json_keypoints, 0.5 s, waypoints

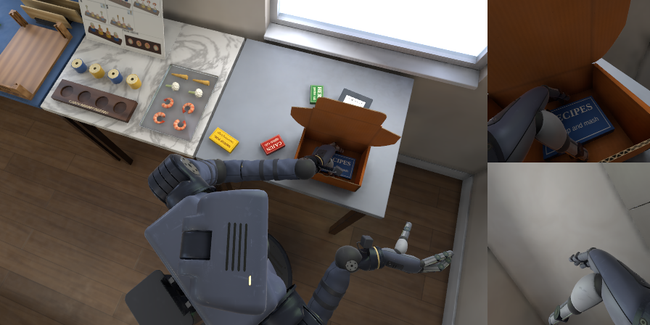R 498 -300 1090, 98 -3 -17, 3 -95 31, 96, tips 15 -12 123, 21 106 124, 4 106 125, -13 107 122, -28 104 102. L 564 50 863, 29 -37 -88, -86 -51 -7, 96, tips 16 9 124, 23 -102 125, 6 -102 126, -10 -41 59, -22 -40 55. Base. Camera 94 -93 2010, 17 31 -94, 77 -64 -7
{"right": {"points": [379.7, -297.2, 1111.3, 496.1, -245.2, 1072.5, 499.4, -355.6, 1108.0], "thumb": [15.0, -12.1, 123.1], "index": [21.1, 105.7, 124.2], "middle": [4.0, 106.3, 125.3], "ring": [-12.5, 106.7, 121.6], "little": [-28.1, 104.4, 102.2]}, "left": {"points": [528.8, 94.7, 968.4, 514.0, 20.4, 858.8, 613.7, 79.2, 866.8], "thumb": [16.1, 9.4, 123.8], "index": [23.3, -102.0, 125.1], "middle": [5.7, -102.5, 125.9], "ring": [-9.9, -40.9, 59.2], "little": [-21.7, -40.2, 54.6]}, "base": [0.0, 0.0, 0.000]}

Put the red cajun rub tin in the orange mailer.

{"right": {"points": [379.5, -297.1, 1111.3, 496.0, -245.1, 1072.6, 499.3, -355.5, 1108.2], "thumb": [14.9, -12.0, 123.1], "index": [21.1, 105.6, 124.3], "ring": [-12.6, 106.7, 121.6]}, "left": {"points": [528.9, 94.7, 974.6, 514.1, 20.4, 864.9, 613.8, 79.2, 873.0], "thumb": [15.1, 9.2, 123.5], "index": [23.2, -102.9, 124.7], "middle": [6.7, -102.6, 124.8], "ring": [-9.9, -40.1, 65.4], "little": [-21.0, -38.5, 57.8]}}
